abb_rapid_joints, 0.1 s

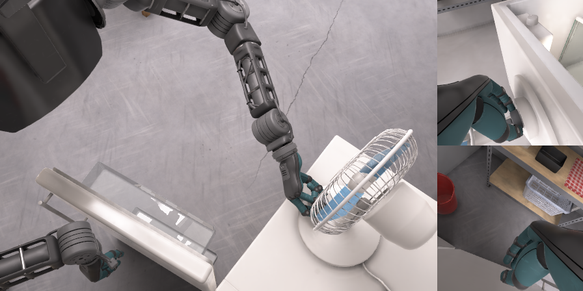R joints 46 63 -72 126 -123 87 -26, 385 -215 787, 6 53 -85, 0 -85 -53, 11, tips 15 34 125, 21 59 125, 4 60 125, -12 60 122. L joints 46 46 -59 92 11 -21 -26, 718 217 904, 90 27 -34, -29 96 0, 29, tips 19 -31 126, 23 -70 124, 7 -81 125, -10 -40 66. Torso joints 302. Camera 683 -140 1810, -26 32 -91, 78 62 -1
T_ROB_R: MoveAbsJ [45.9,62.8,-72.2,126.3,-123.4,86.7,-25.7], vmax, fine, tool0;
T_ROB_R: g_MoveTo 10.9;
T_ROB_R: Set_thumb [15.1,33.6,124.5];
T_ROB_R: Set_index [21.0,59.3,125.1];
T_ROB_R: Set_middle [4.0,59.8,125.1];
T_ROB_R: Set_ring [-12.5,60.0,121.9];
T_ROB_L: MoveAbsJ [45.6,45.5,-58.6,91.8,11.4,-21.2,-25.7], vmax, fine, tool0;
T_ROB_L: g_MoveTo 29.2;
T_ROB_L: Set_thumb [19.2,-31.2,125.7];
T_ROB_L: Set_index [22.8,-70.2,124.1];
T_ROB_L: Set_middle [6.6,-80.6,125.0];
T_ROB_L: Set_ring [-10.2,-40.5,66.2];
Set_torso [301.7];

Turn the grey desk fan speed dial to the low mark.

T_ROB_R: MoveAbsJ [46.0,63.0,-72.1,126.2,-123.3,86.6,-26.0], vmax, fine, tool0;
T_ROB_R: g_MoveTo 10.5;
T_ROB_R: Set_thumb [15.1,34.2,124.1];
T_ROB_R: Set_index [21.0,59.8,124.9];
T_ROB_R: Set_middle [4.0,59.3,125.7];
T_ROB_R: Set_ring [-12.5,60.2,121.9];
T_ROB_L: MoveAbsJ [57.6,49.7,-74.3,87.9,25.2,-7.8,-31.2], vmax, fine, tool0;
T_ROB_L: g_MoveTo 14.3;
T_ROB_L: Set_thumb [21.8,-49.9,120.1];
T_ROB_L: Set_index [22.0,-60.6,121.6];
T_ROB_L: Set_middle [6.8,-80.2,125.1];
T_ROB_L: Set_ring [-10.2,-40.5,66.3];
